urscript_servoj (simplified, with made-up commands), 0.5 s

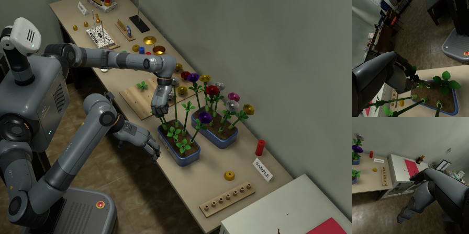R joints 68 74 -24 110 -103 100 -135, 500 -176 1260, 0 0 -100, 100 0 0, 96, tips 17 -13 122, 29 106 123, 6 107 125, -18 107 121. L joints 16 49 -6 119 86 -94 -67, 489 225 989, 24 1 -97, 25 97 7, 9, tips 17 -29 123, 25 -65 124, 6 -44 64, -13 -42 57. Torso joints 695. Base. Camera 758 -931 2333, -12 64 -76, 98 19 1
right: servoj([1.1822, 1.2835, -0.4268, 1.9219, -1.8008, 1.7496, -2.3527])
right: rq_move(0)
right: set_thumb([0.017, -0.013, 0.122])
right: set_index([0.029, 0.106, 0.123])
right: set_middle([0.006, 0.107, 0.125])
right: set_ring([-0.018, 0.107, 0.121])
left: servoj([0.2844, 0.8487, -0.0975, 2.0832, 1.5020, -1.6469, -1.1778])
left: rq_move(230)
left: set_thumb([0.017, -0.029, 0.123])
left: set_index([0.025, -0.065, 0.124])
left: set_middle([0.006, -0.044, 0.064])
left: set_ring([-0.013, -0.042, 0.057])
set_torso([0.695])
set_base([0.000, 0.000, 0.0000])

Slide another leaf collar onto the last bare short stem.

left: servoj([0.2798, 0.8395, -0.1192, 2.0614, 1.4802, -1.6282, -1.2018])
left: rq_move(255)
left: set_thumb([0.018, -0.035, 0.121])
left: set_index([0.024, -0.057, 0.122])
left: set_middle([0.006, -0.044, 0.065])
set_base([0.000, 0.000, -0.0004])
